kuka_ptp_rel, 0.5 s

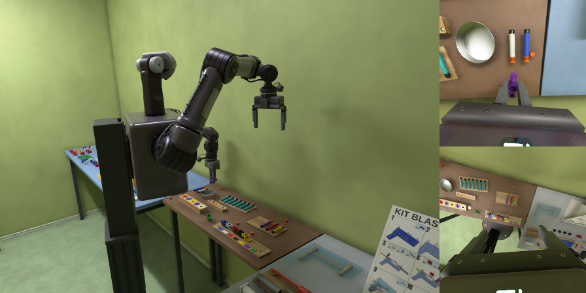R joints 148 -6 -132 71 -72 69 120, 504 1 487, 0 0 -100, 57 -82 0, 110. L joints 91 69 -124 61 -61 15 95, 440 596 68, 0 0 -100, -16 99 0, 19. Torso joints 729. Base. Camera -94 -1100 741, 32 91 -26, 94 -34 -5

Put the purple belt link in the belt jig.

R: PTP_REL {A1 -0.06, A2 -0.14, A3 -0.11, A4 -0.17, A5 0.04, A6 0.10, A7 -0.04}
L: PTP_REL {A1 6.46, A2 4.82, A3 0.24, A4 25.62, A5 -3.04, A6 -12.13, A7 -30.13}
L: GRIP(11.0)
